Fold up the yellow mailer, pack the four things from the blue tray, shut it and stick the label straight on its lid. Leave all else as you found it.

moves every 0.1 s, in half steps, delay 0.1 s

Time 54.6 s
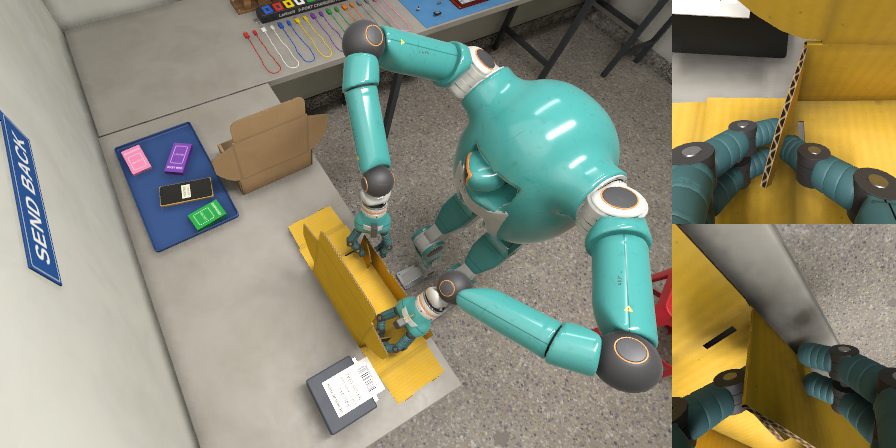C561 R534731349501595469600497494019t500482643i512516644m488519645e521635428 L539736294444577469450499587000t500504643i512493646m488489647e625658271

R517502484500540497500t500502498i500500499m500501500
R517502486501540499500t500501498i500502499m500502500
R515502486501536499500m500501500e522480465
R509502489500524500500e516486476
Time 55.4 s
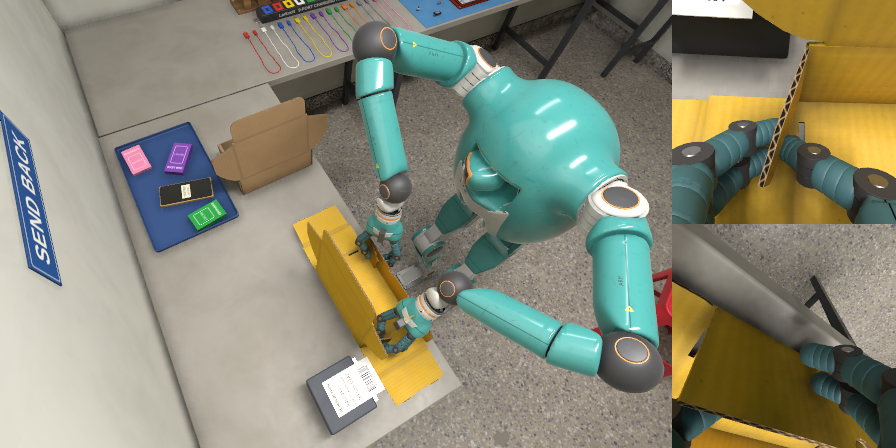C561 R537731348496595469597496475025t500480642i512519643m488526645e524632423 L539736294444577469450499587000t500504643i512493646m488488647e625658271

R476502509500464500500t500501499i500503500m500498499
R471500513500466500500t500499499
R471500516500470500500
R480500511501482501500t500499500
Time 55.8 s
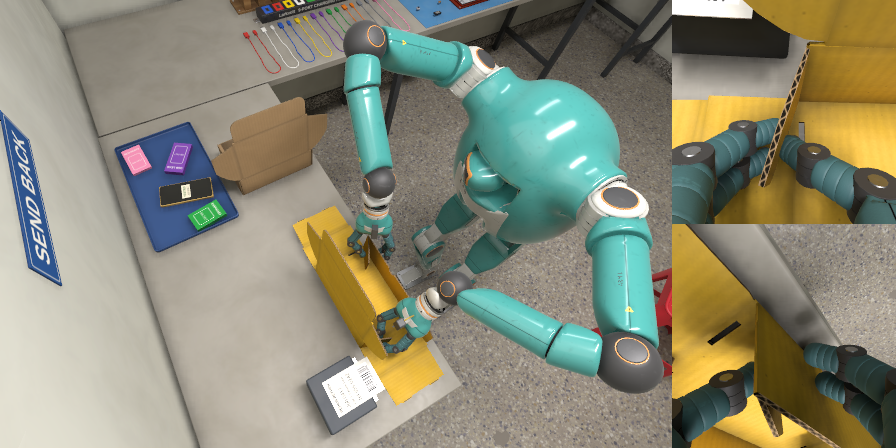C561 R532731351504595469600496500028t500480640i512521643m488529645e519637431 L539736294444577469450499587000t500504643i512493646m488488647e625658271

Rt500499500m500494498
hold
R497504497500500500500m500493498
Rt500500501m500493499
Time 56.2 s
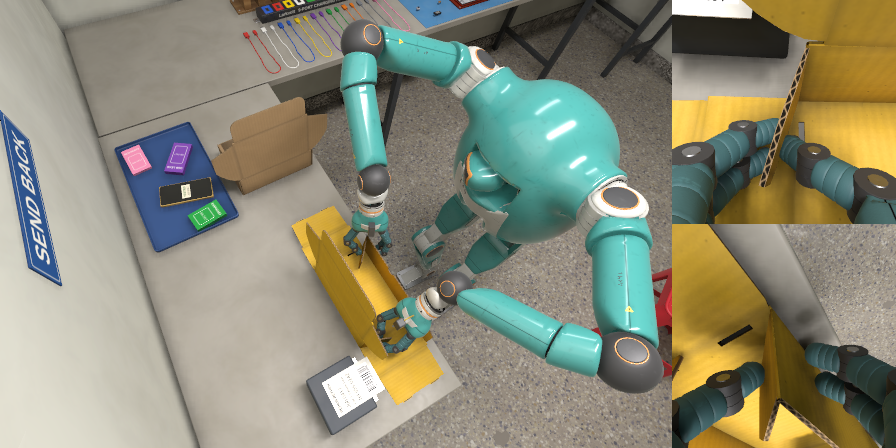C561 R532731351504595469600497503029t500479641i512522643m488528645e519637432 L539736294444577469450499587000t500504643i512493646m488488647e625658271

R494500500t500498501i500502500m500495499
R486488508501492499500t500497501
R478472515501484499500t500495501i500504501m500498499
R480446516t500492502i500507502m500500501
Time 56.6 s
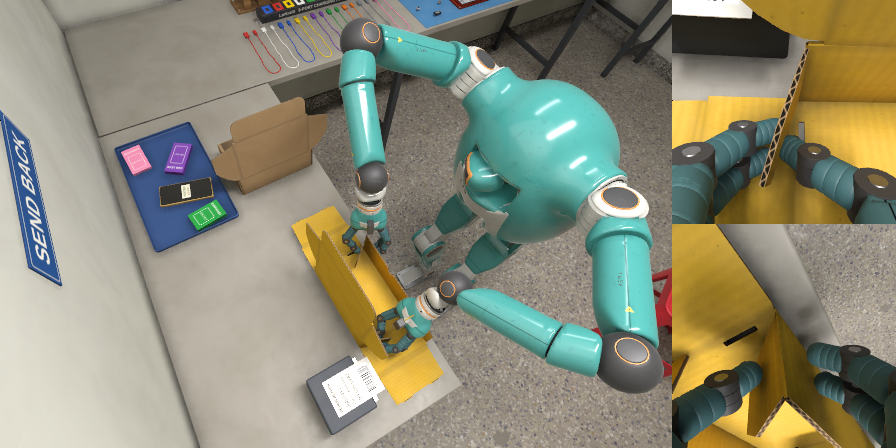C561 R530728353506595470600496509033t500476642i512524643m488528645e518637436 L539736294444577469450499587000t500504643i512493646m488488647e625658271

R487428512500502497500t500492503i500508503m500502501e509466536
R483444511502516493500m500503501
R474472513503526489500t500496502i500504502m500503501
R470500520506532486500
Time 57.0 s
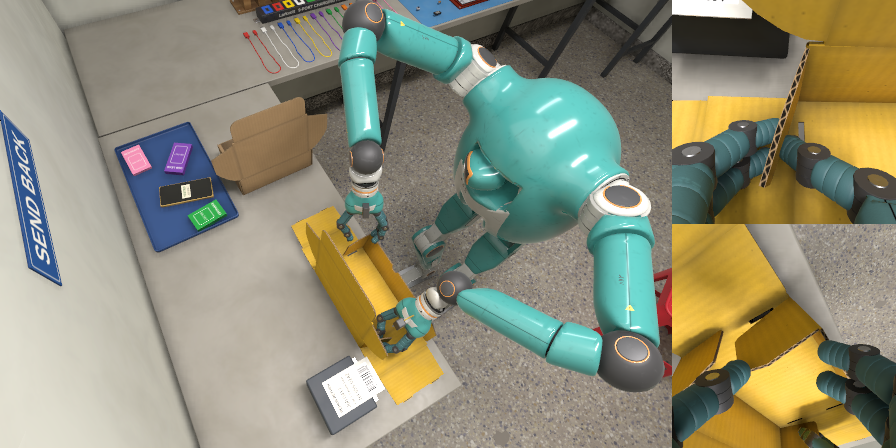C561 R526716357508595470600492499046t500468645i512531646m488531646e519633442 L539736294444577469450499587000t500504643i512493646m488488647e625658272

R465500519506534486500
R465502519505534485500t500499500i500501500m500501500
R465502519505534485500m500501500
R465502519506536486500e501500516 Le493516498
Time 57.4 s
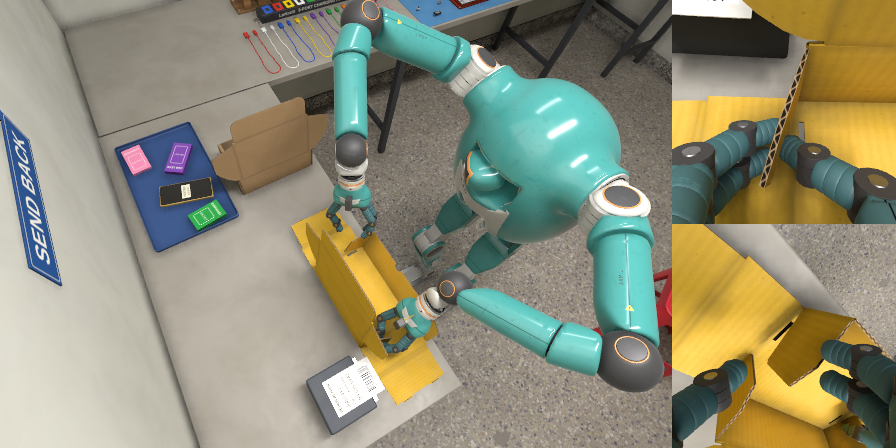C561 R519716361511595471595482474049t500466645i512533647m488532647e518634447 L539736294444577469450499587000t500504643i512493646m488488647e625658271

R465502519506536486500e501498513
R465502519503534486500e499502517 Le496524498
R465498519503534486500
R467504520506534486500 L504538493
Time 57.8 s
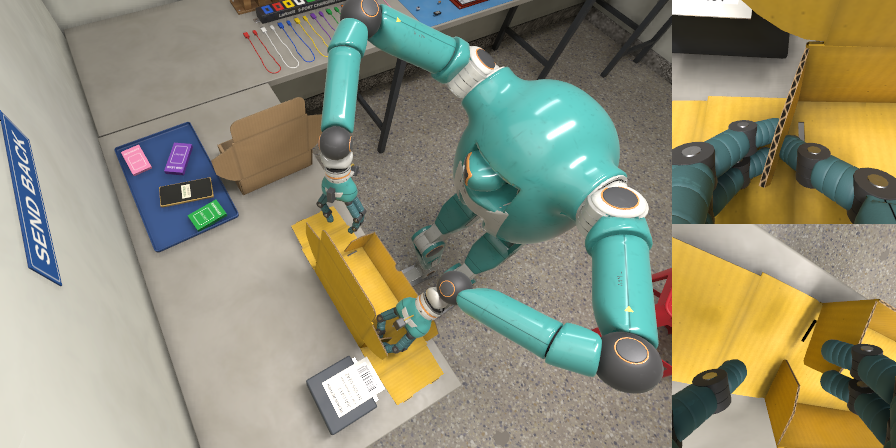C561 R513716366513595471582473449050t500466645i512533647m488533647e518634451 L539736294444577469450500587000t500504643i512493646m488488647e625659271

R467504520506534486500
R464506520503534486500
R467508520503532486500
R467512520505530487500e500504511
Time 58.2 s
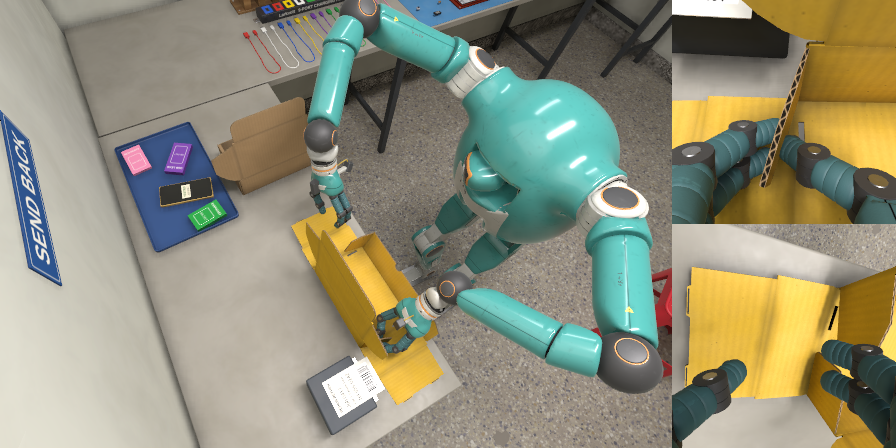C561 R506717371516594471564468430050t500466645i512533647m488533647e518636454 L539736294444577469450499587000t500504643i512493646m488488647e625659271

R467520523506528489500e498506507
R468538527503522492500e494516511
R471560530502514493500e491526511
R480570522e490532507
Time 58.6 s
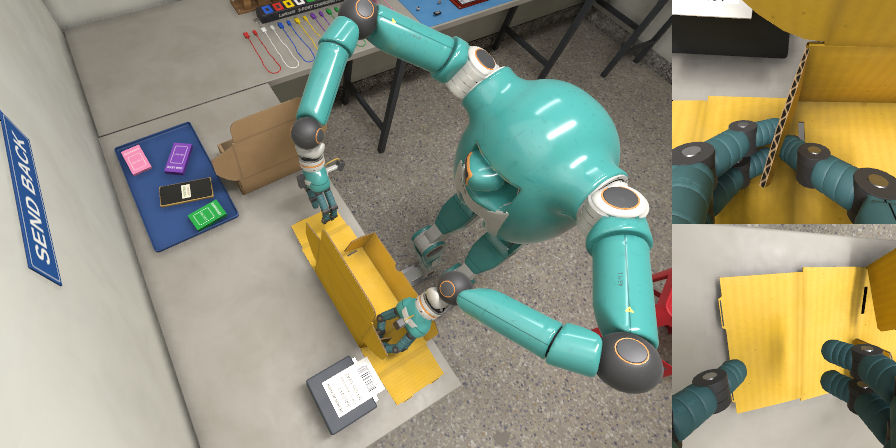C561 R500724377517594470549465420050t500466645i512533647m488533647e517639456 L539736294444577469450499587000t500504643i512493646m488488647e625659271

R488572514501502499500
R493544504
R496516498
hold
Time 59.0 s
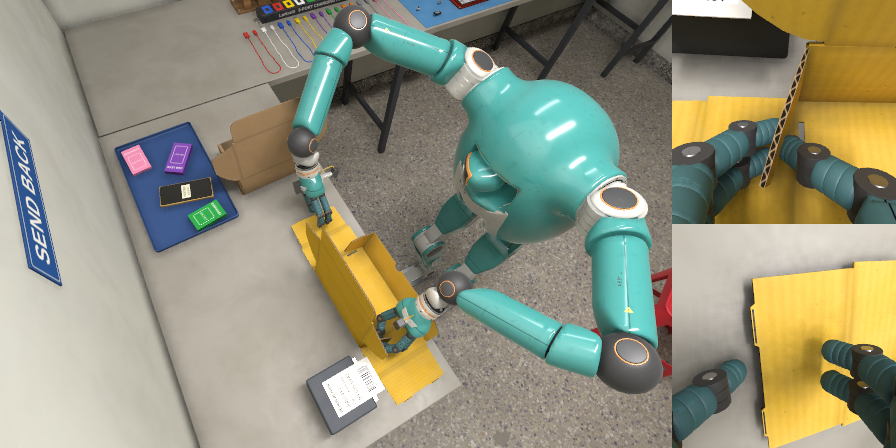C561 R498733379517594470548466419050t500466645i512533647m488533647e515644456 L539736294444577469450499587000t500504643i512493646m488488647e625659271

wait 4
R499502499
hold
hold
hold
L504538496
R494502500 L503538497 B500502500
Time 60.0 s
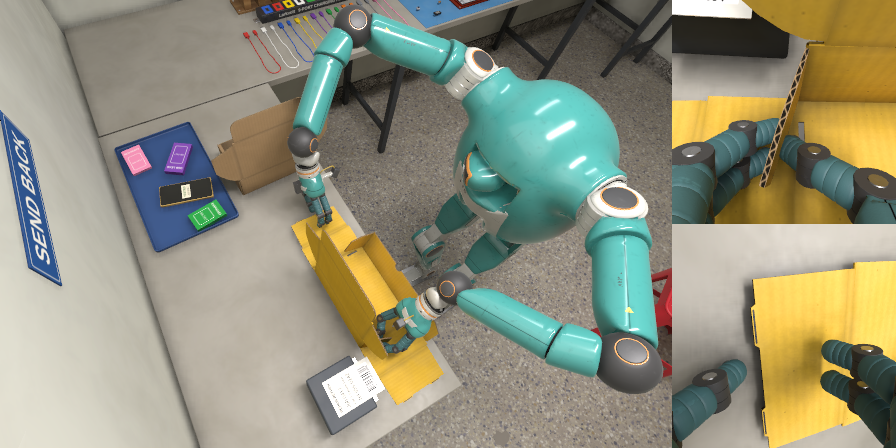C561 R498733379517594470548466419050t500466645i512533647m488533647e515644456 L539736294444577469450500587000t500504643i512493646m488488647e625659271

R493502504 L501538501 B500504500
R493502507 L498538504 B500506500
R491502511 L497538508 B500507500
R488502514 L495538510 B500509500
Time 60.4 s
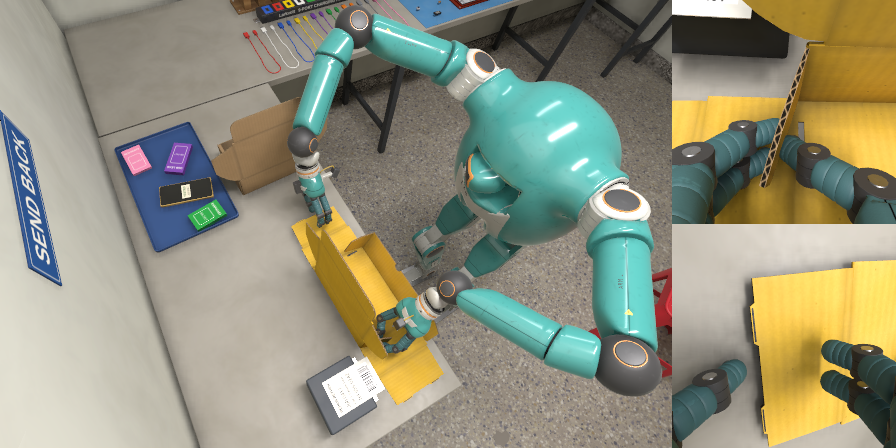C561 R498733379517594470548466419050t500466645i512533647m488533647e516644456 L539736294444577469450500587000t500504643i512493646m488488647e624659270

R485502517 L494538514 B500511500
R485502517 L491538517 B500512500
R485502519 L490538518 B500513500
R484502524 L489538521 B499514500
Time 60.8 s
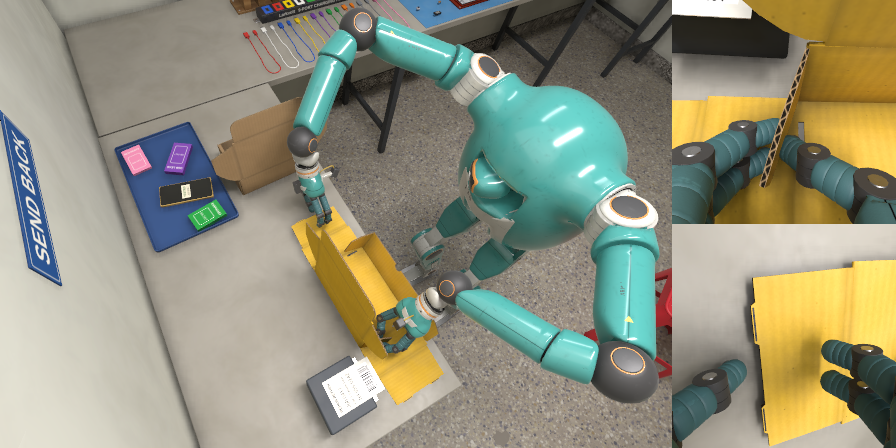C561 R498733379517594470548466419050t500466645i512533647m488533647e519645455 L539736294444577469450500587000t500504643i512493646m488488647e622660267

R481504526e504498513 L488538522e467516515 B499515500
R482504525e502498514 L489538524e467516517 B500515500
R479502525 L488538525e467518517 B500516500
R479502525 L488538525 B500516500
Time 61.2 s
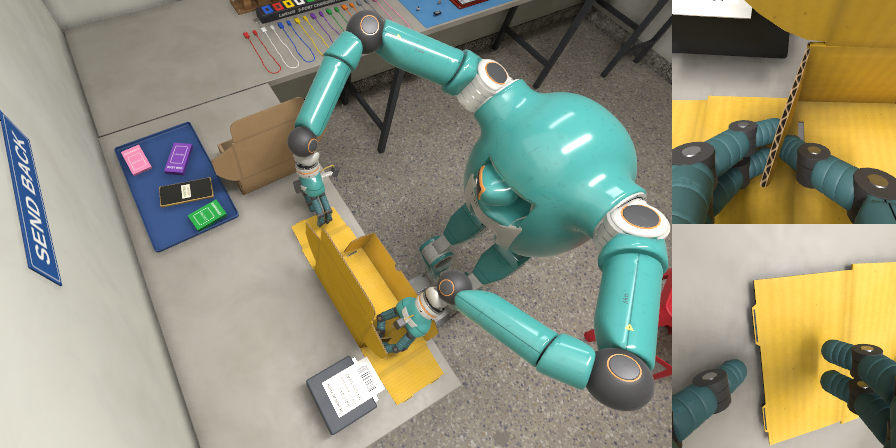C561 R498733380517594470548465419050t500466645i512533647m488533647e524645453 L539736294445577468450500587000t500504643i512493646m488488647e620660264

R484504526 L488538525 B500516500
R481500526 L488538525 B500516500
R481502526 L488538525 B500516500
R482502522 L489538524 B500515500
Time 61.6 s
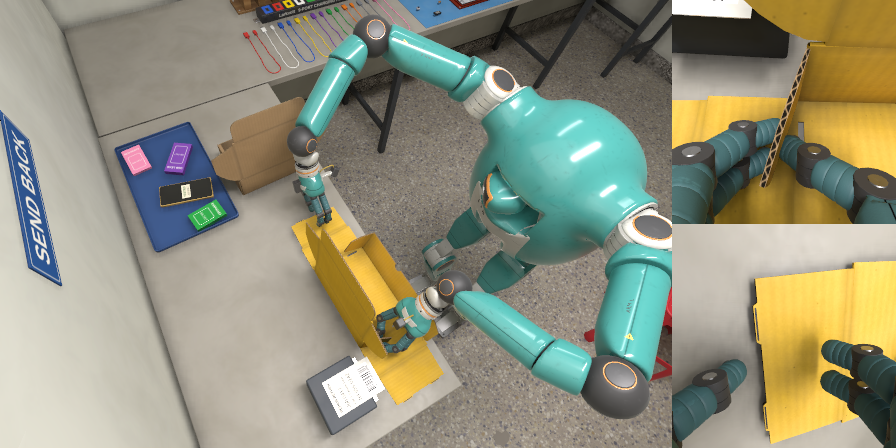C561 R498733380517594470548465419050t500466645i512533647m488533647e528647451 L539736294444577468450500587000t500504643i512493646m488488647e618662262

R484502521 L489538521 B500513500
R485504519 L492538518 B499512500
R485504519 L491538517 B499511500
R487502515 L494538514 B500510500
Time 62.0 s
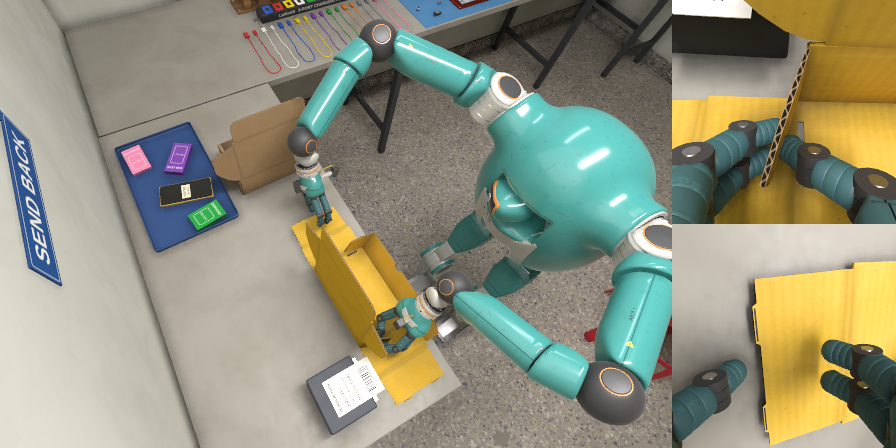C561 R498733380517594470548465419050t500466645i512533647m488533647e531648449 L539736294445577468450500587000t500504643i512493646m488488647e617663260

R488502511 L497538511 B500508500
R490504510 L500538508 B500506500
R493502507e500494497 L500538506 B500504500
Re501494499
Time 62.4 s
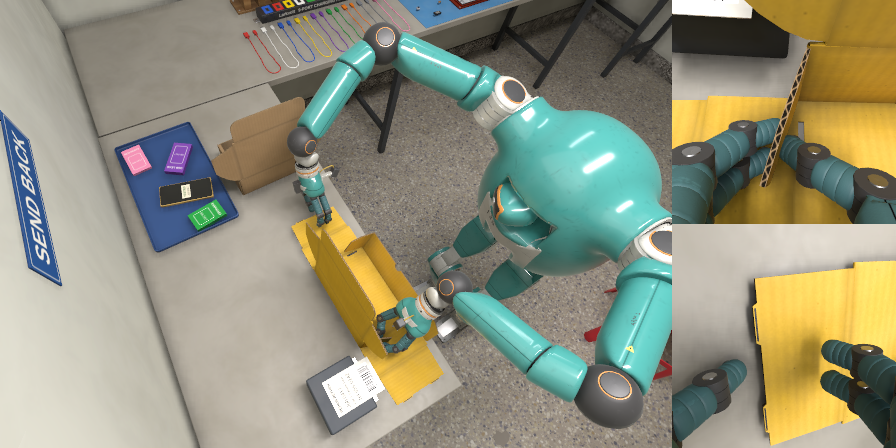C561 R498733380517594470548465419050t500466645i512533647m488533647e533647447 L539736294445577468450500587000t500504643i512493646m488488647e616663259

hold
R497504500
hold
hold
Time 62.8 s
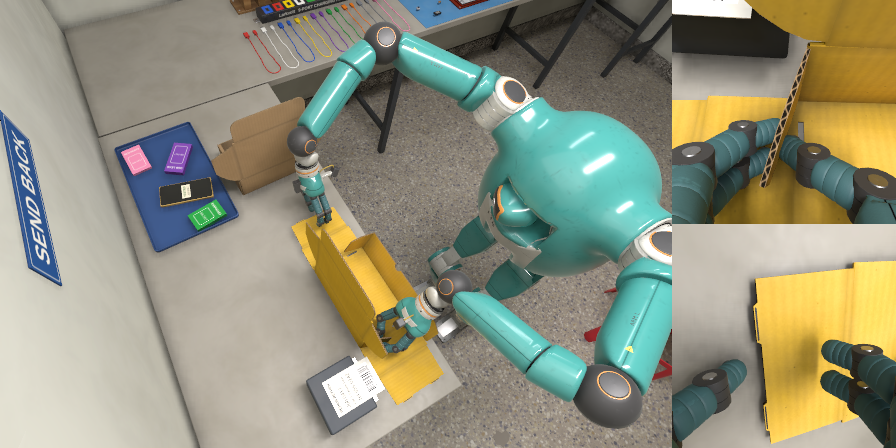C561 R498733380517594470548465419050t500466645i512533647m488533647e533647447 L539736294445577468450500587000t500504643i512493646m488488647e616663259

L500526500
L496516501
L494514505
L491516511
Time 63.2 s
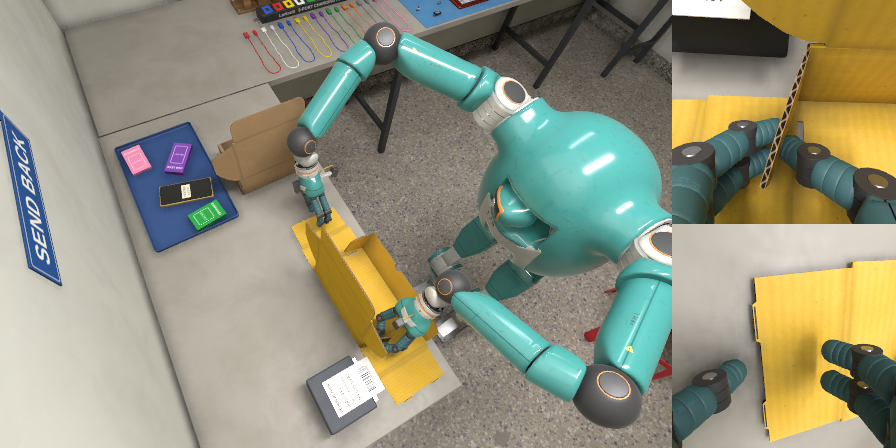C561 R498733379517594470548465419050t500466645i512533647m488533647e533648447 L539735294446578469450500586000t500504643i512493646m488488647e615663260

L490516512
L490516510
L491516505t500479488i500521490m500520491
hold
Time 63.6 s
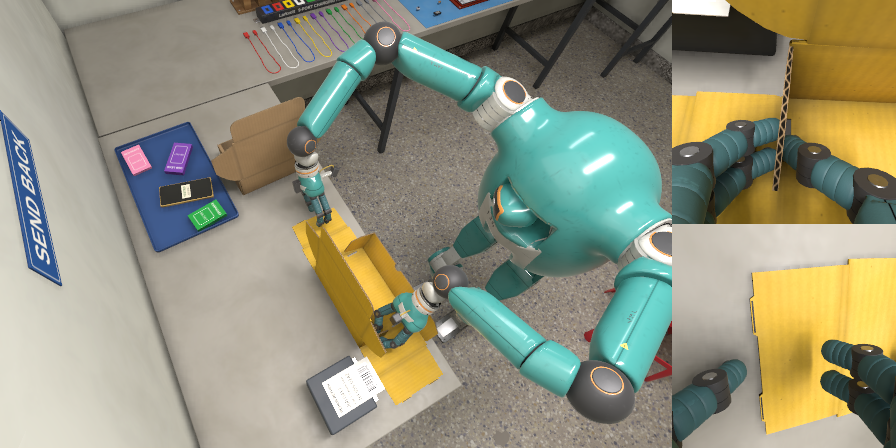C561 R498733380517594470548465419050t500466645i512533647m488533647e533647447 L538735296446578469449500586000t500504643i512492646m488490647e613663261

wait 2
L500518500
L500524500
L500530500
L499534499i500520490m500521490
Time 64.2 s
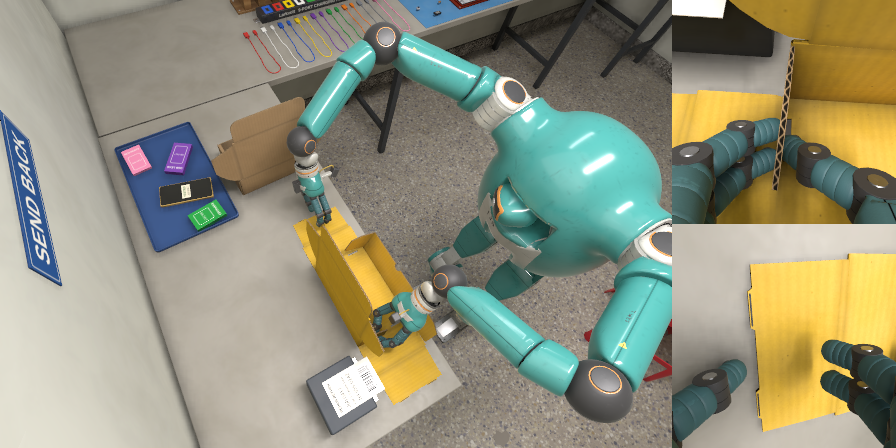C561 R498733380517594470548465419050t500466645i512533647m488533647e533647447 L537735297445578469450499586000t500504643i512492646m488490647e613664261

L500536497
L501536499
hold
L501536499
hold
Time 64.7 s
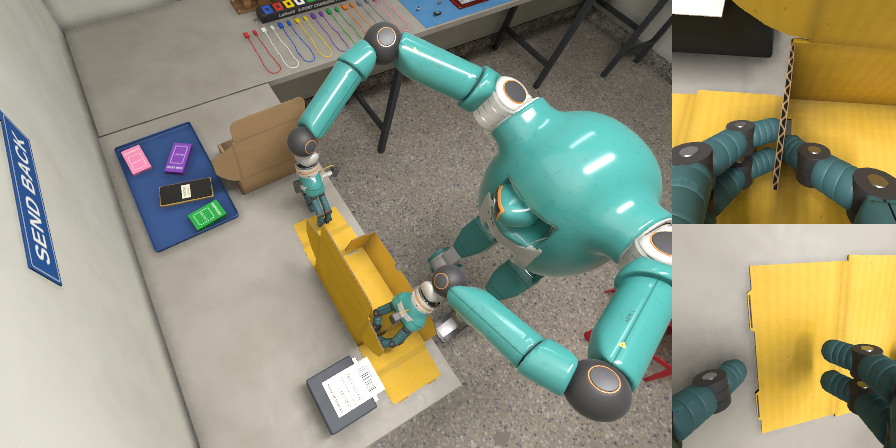C561 R498733380517594470548465419050t500466645i512533647m488533647e533647447 L537736297445577468450499586000t500504643i512492646m488490646e613664261

hold
R497502497 L500538497
R500504494500502500500
R503506492
R505506490501502499500
R503508492501502499500
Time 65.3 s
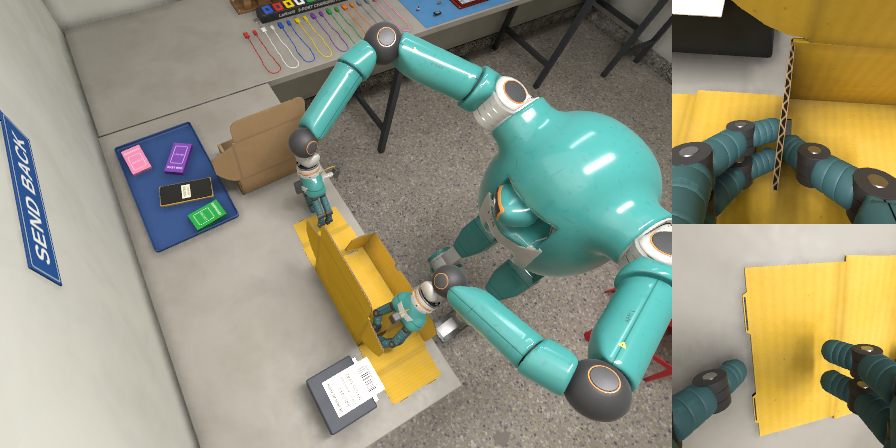C561 R499734379517594470547466419050t500466645i512533647m488533647e533647446 L537736297445577468450499586000t500504643i512492646m488490646e613664261

R500512494
R496502498
Rt500499501
R496502498
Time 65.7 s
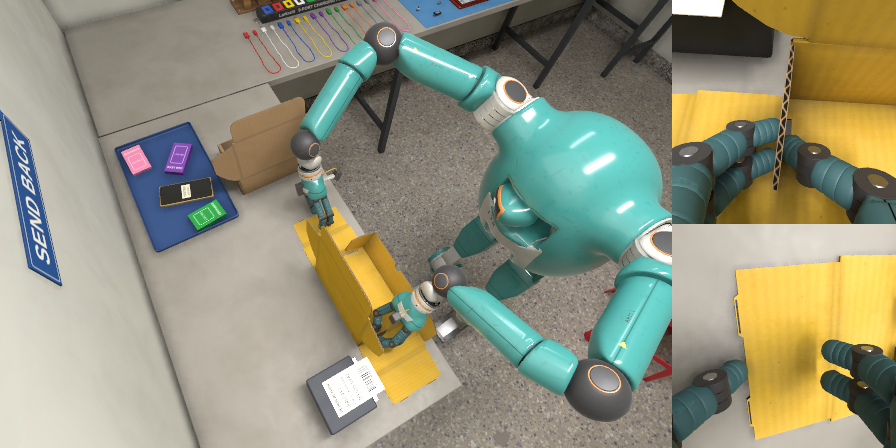C561 R500734378517594471547466418050t500466645i512533647m488533647e533647446 L537736297445577468450499586000t500504643i512492646m488490646e613664261

hold
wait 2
R499504496
R502504493
R502504490
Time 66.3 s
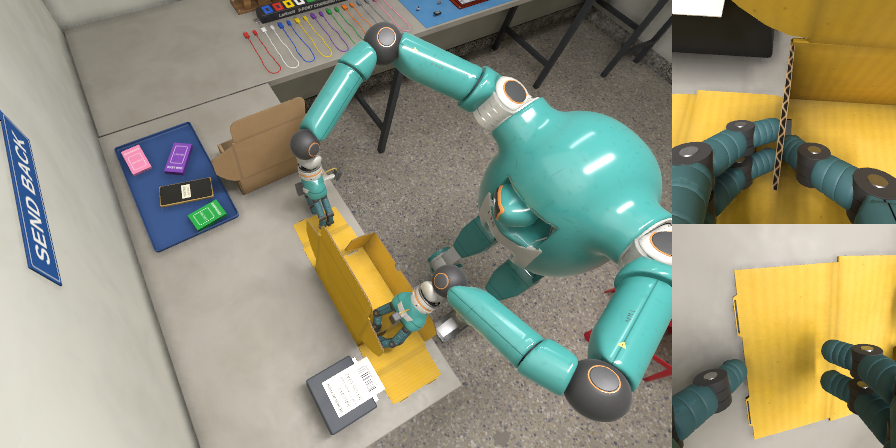C561 R500734378517594470547466418050t500466646i512533647m488533647e533647446 L537736297445577468450499586000t500504643i512492646m488490646e613664261

R502504490
R500504492t500499500
R500504492
R500504492
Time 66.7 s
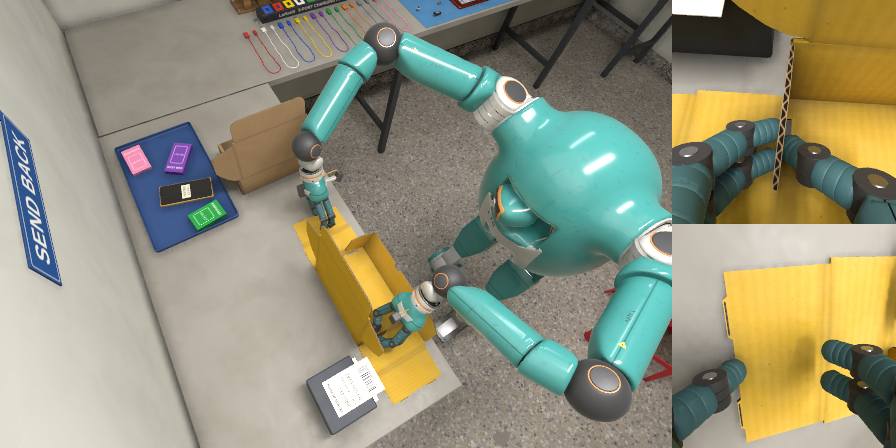C561 R501734376517594471547466418051t500465646i512533647m488533647e532647446 L537736297445577468450499586000t500504643i512492646m488490646e613664261

R500504492
R500504492t500501500
R499502493t500502500
R499500493
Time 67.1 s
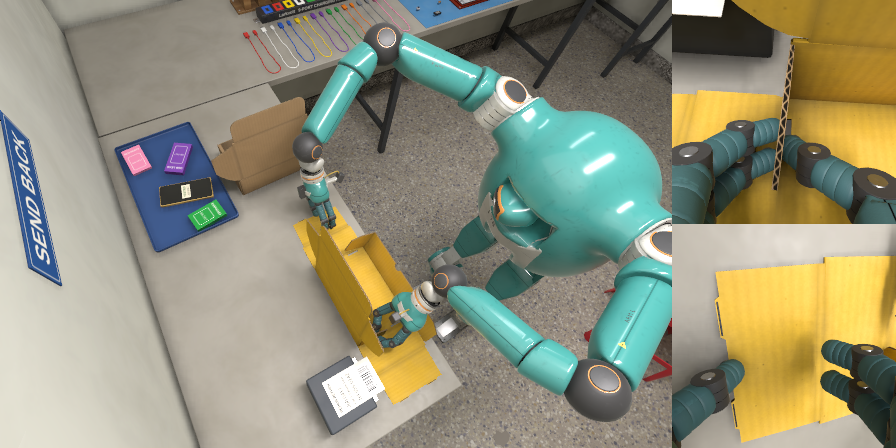C561 R501733376517594471547466418052t500464646i512533647m488533647e532647445 L537736297445577468450499586000t500504643i512492646m488490646e613664261

R500496492
R500496492t500503500
Rt500505499
R499500496t500506499
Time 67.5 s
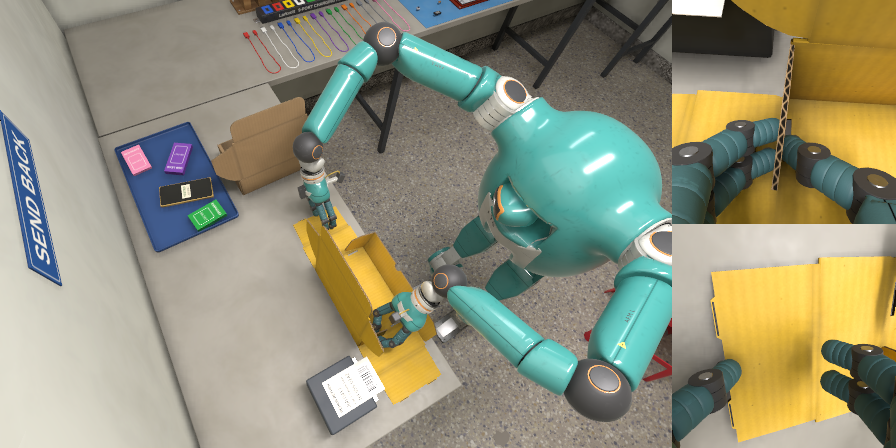C561 R501733375517594471547466418054t500462646i512533647m488533647e532647445 L537736297445577468450500586000t500504643i512492646m488490646e613664261

Rt500507499
Rt500508499
R497500494
R499496493t500509499
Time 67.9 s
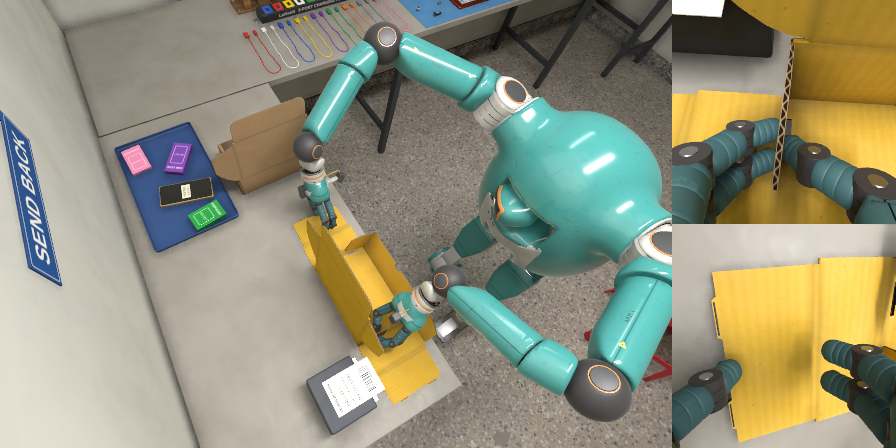C561 R501732375517594471547466418053t500463646i512533647m488533647e533646445 L537736297445577468450500586000t500504643i512492646m488490646e613664261

R499490490t500509499
R499486490
R500484489t500510499
R502482484500500500500
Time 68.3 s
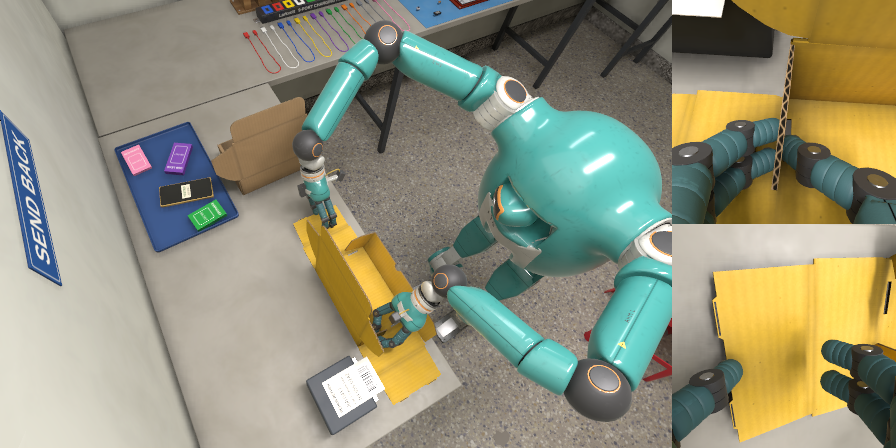C561 R502730375517594471546467418053t500463646i512533647m488533647e533645446 L537736297445577468450500586000t500504643i512492646m488490646e613664261

R505480482503500503500t500511498
R506482478511500506500t500512498 L501538499
R508486473517498509500
R511490471522498512500t500512498e499470452
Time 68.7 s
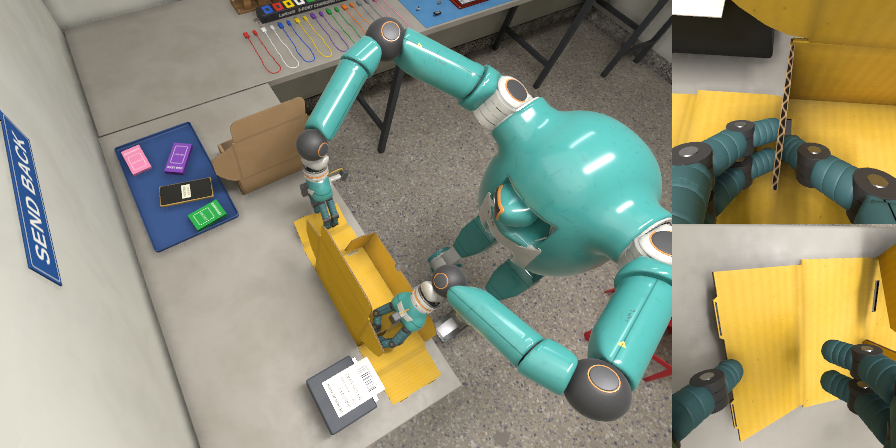C561 R503726373512597479548476415053t500463646i512533647m488533647e533641442 L537736297445577468449500586000t500504643i512492646m488490646e613664261

R512494469525500515500t500513498e499468443
R512496466526500514500e501470436
R511500468525498512500t500514498e502474432
R511504471522498512500
